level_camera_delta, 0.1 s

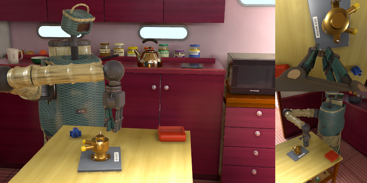R -97 497 1386, 0 100 0, -93 0 36, 21. Base. Camera 610, 0 24 97, 100 0 0

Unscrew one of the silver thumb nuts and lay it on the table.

R502525501499550499492 B500500500
